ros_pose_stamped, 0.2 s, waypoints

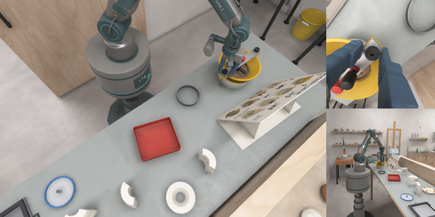R 528 177 149, 0 0 -100, -98 -18 0, 36. Base. Camera 640 -478 928, -26 36 -90, 81 58 0
pose: {position: {x: 0.5284, y: 0.1772, z: 0.1491}, orientation: {x: -0.769, y: 0.639, z: -0.002, w: 0.001}}
gripper: {position: 0.0360}
base: {forward: 0.0000, left: 0.0000, turn_left: 0.000}

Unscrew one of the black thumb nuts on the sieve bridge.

pose: {position: {x: 0.5290, y: 0.1860, z: 0.1487}, orientation: {x: -0.577, y: 0.816, z: -0.002, w: 0.000}}
base: {forward: 0.0001, left: 0.0001, turn_left: 0.000}
